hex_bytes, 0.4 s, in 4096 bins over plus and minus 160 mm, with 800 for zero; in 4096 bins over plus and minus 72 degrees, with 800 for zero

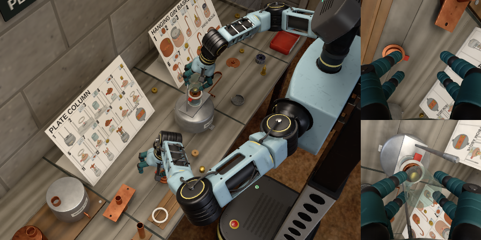R 60 1121 966, -26 96 5, -95 -27 17, 38, tips 19 -27 131, 19 27 131, -19 27 131, -19 -28 131. L -97 1237 660, -30 95 9, -95 -31 6, 56, tips 19 36 131, 19 -36 131, -19 -36 131, -19 36 131. Base. Camera 1358, 0 82 58, 100 0 0

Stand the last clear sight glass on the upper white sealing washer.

7FB7E3866800800800C8D8008008008008008008008008008008008008008008008008008007F5800800800800800800800800800800800800800800800
